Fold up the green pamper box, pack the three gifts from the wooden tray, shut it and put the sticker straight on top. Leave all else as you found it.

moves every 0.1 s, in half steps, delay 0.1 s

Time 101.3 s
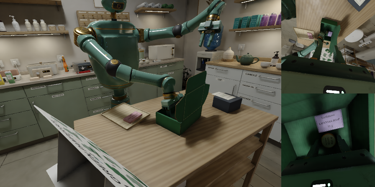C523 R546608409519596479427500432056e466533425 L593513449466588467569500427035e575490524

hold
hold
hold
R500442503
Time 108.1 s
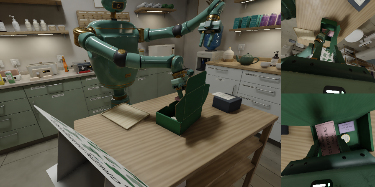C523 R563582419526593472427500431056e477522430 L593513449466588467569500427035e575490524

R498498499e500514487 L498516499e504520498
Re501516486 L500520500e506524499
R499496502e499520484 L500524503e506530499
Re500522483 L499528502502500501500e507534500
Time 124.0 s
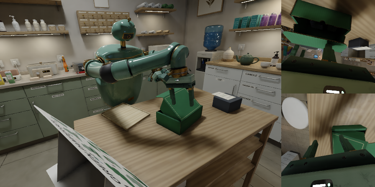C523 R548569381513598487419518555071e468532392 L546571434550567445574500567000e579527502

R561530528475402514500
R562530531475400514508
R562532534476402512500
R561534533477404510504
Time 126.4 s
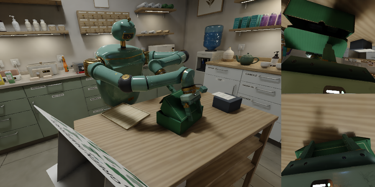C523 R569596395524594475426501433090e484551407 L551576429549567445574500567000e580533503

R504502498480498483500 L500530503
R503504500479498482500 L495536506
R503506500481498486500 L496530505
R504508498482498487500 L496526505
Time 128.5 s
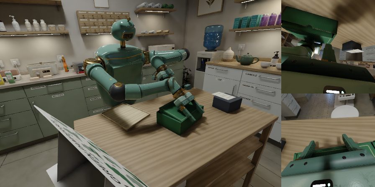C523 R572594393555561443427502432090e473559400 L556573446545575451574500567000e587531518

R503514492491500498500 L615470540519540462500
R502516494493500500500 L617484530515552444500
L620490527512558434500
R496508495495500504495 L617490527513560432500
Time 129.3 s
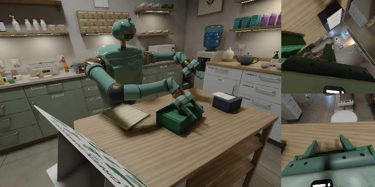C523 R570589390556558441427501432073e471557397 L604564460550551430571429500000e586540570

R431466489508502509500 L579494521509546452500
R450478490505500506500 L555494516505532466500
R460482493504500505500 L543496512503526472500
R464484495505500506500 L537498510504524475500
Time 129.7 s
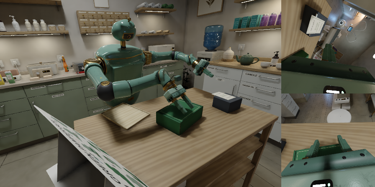C523 R557581388553563444427501432060e461553390 L621563465540539417537410476000e581539580

R462482497506502505500 L539498511505524474500
R450478493506502505489 L533496509504518478500
R426470485507500508500 L516496505501508488500
R408466474507500508497
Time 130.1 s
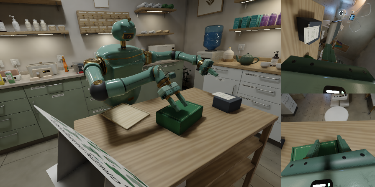C523 R548577387551567446427501432049e454550386 L629562467533535412517406469000e581539580

R402470464
R404474458503500502497
R405478454
R405478454502502501497
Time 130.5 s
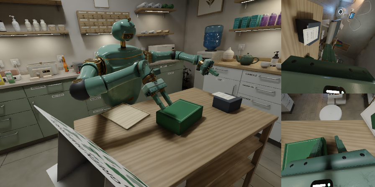C523 R528571380549570448427501432043e434546381 L629562467532534412515406469000e581539580

R405478454
R423480460499500502500
R458490479
hold
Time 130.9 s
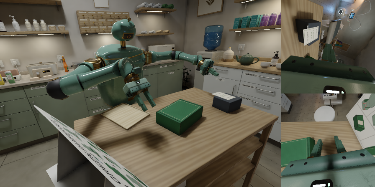C523 R509566370548571448427500432040e413543381 L629562467532534412515406469000e581539580

hold
hold
L493526500499510504515
L487556498497520508500
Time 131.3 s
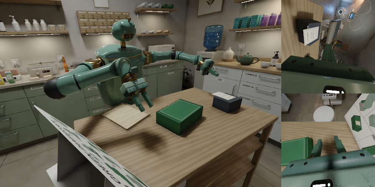C523 R507566369548571448427500432040e412543381 L629562467533534412515406469000e581539580

L487568498497524508518
L482576497496528509500e502558484
L479584494494532511505e501576476
L489582482494528511500e503580460
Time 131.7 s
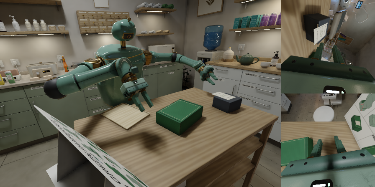C523 R507566369548571448427500432040e412543381 L627576466514534407515406468031e582546577

L503568465495518506500e506576442
L510542460498508503500e505558444
L512514467502502501464e504532458
L507500480e504514475
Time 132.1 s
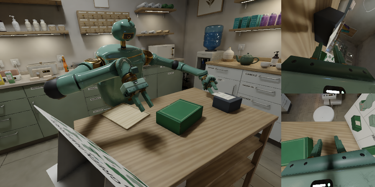C523 R507566369548571448427500432040e412543381 L627589459499530405515406470036e582562567

hold
hold
hold
hold
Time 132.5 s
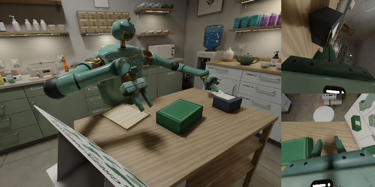C523 R507566370548571448427500432040e412543381 L628588457499530404515406471000e583564564

L498460506
L494410511
L478380519
L460388517500498500500
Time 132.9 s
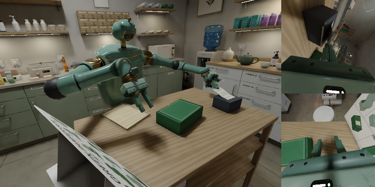C523 R508566369548571448427500432040e412543381 L628579458498531405515406469000e584559567

L434432488502494501500
L409474458505492504500
L397492444505492504500
L396498442503492502500
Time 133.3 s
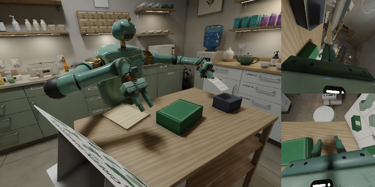C523 R507566369548571448427500432040e412543381 L614564455502534406517407467000e583549573

L395502444503492502500
L394502441505492504500
L397500441504490505500
L395500440504488505500
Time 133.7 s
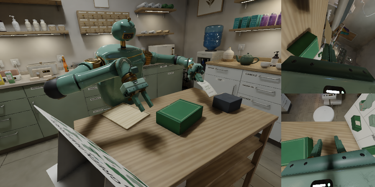C523 R507566369548571448427500432040e412543381 L591565443507537408521409465000e586550565

L395500440504488505500
L394500441504488505500
L393500440505490504500
L393502440505490504500
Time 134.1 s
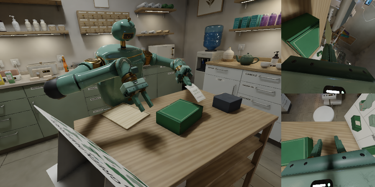C523 R507566369548571448427500432040e412543381 L568566430513541410527411464000e587560544

L394504441505490504500
L398504446505490504500
L435502467
L476498489
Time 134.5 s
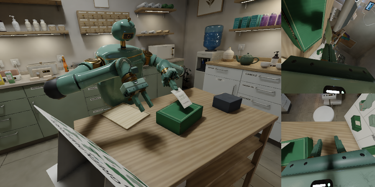C523 R507566369548571448427500432040e412543381 L546567416518545412532413462000e580566516

L499498502500498500500
hold
hold
R534508515511502508497 L499522502495498496500
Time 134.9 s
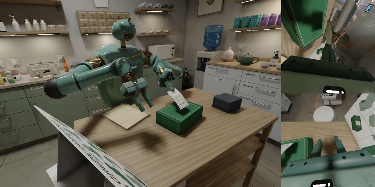C523 R507566369548571448427500432040e412543381 L542567415520545413533413463000e578567512

R567516530523502520495 L499544504493496492500
R581518538525502524500 L502552504493498492500
R576514539523502522500 L499548502492500494500
R574514538524502521500 L496544502e497520518
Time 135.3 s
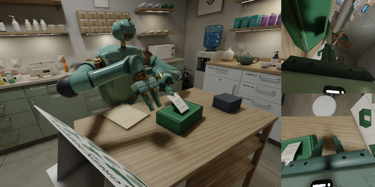C523 R519569375539582458426500433035e429541380 L543575415523541412530411466000e576573514

R577516540526502522495 L499538502502500501500e499510512
R577516540526502522500 L502530501506500505500
R575516543524500521500 L499524502508500509500
R573524552515500514500 L498518503508500509500
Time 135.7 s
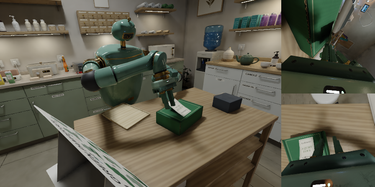C523 R536573383522594475425500434030e453537385 L542583415523541412530411467000e575576517

R572534561506500505500 L498512503508502506500
R568540566 L499506502505502504500
R564544565 L499500502502500501500
R540546540
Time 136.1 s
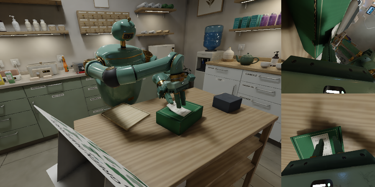C523 R551580396515597483425500434030e472538395 L542586415520546414534414462000e576576517

R512548514
R499542502
R498532499
R500518500
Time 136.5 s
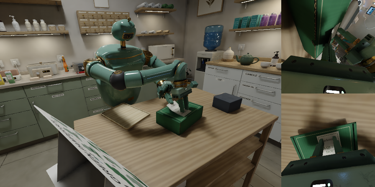C523 R556590401516597482425500434030e476544399 L542586415520547414534414462000e576576517

hold
hold
hold
L501494498500500500514
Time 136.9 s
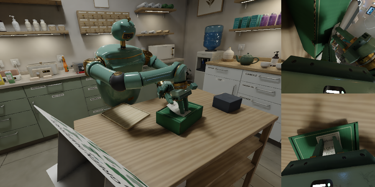C523 R556591401516597482425501434030e476545399 L542586415521547414534414462000e575576517

L503486500
L497476520
L501470546500500503505
L540472557507500508500
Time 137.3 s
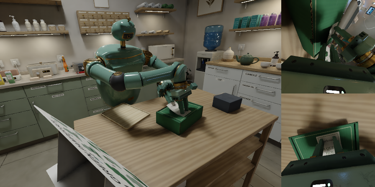C523 R557591401517597482425501434030e476545399 L542583417521547414534414462014e576575517

R500506500 L586474559514502511506
R499496502 L609476558518502513500
R494484508 L611474558516502515505
R475482526 L609472558516502515500
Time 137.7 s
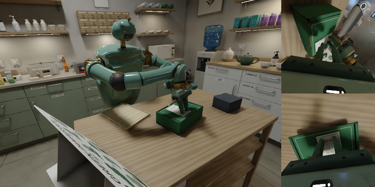C523 R557591401516597482425501434030e476545399 L557578430516555418540420454025e585565534

R459492545 L598474556516504512500
R468512533 L552482544518512503500
R486524515 L501492528519522494500
R496518502 L477498520520526490500
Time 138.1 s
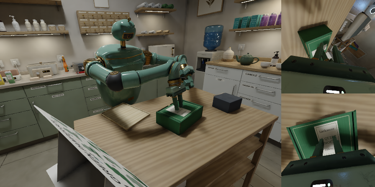C523 R551590408517597482425501434030e472544396 L575572441508565425543430443030e589553550

R497506500 L470500520521528488500
R496494502 L470500520521528488500
R491484508 L473498520520526490500
R473482530 L473496522518528489500
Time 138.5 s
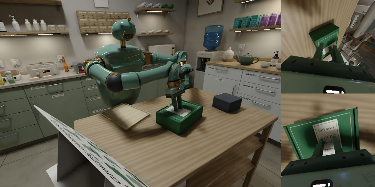C523 R550591409516597482425501434030e472545396 L570572446499576435524437426030e590548549

R457492551 L472498524518528489500
R466510539 L470498523520528490500
R485522516 L472498521520528490503
R496518502 L476498522520528490500
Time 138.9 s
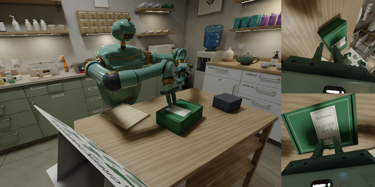C523 R544590416517597482425501434030e469543394 L564572451493584447502447415030e590544545

R497498500 L476496522520526490500
R490452493500500500500 L473496522520526490500
R479404482500500497504 L473498522520528490500
R454398461498502489500 L475496524520528490500
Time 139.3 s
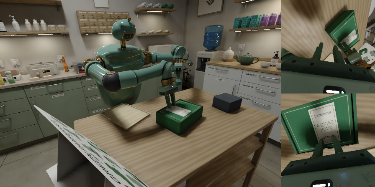C523 R543588416517597482425500434030e468541393 L558572456490592462480461410033e591540541

R430414440496502482504 L475496524521528488500
R418428429497502480500 L474496521518526489500
R421436431497502480500 L477496520517524490500
R451458459 L486496515512516494500
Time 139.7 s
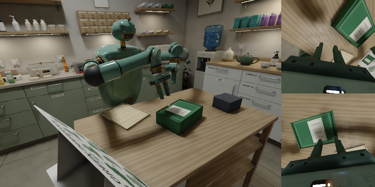C523 R530569404528594480425508435038e450532384 L553571460492597477459476412033e590535535

R481484486
hold
hold
R451474486498500489500 L471506498503504500500
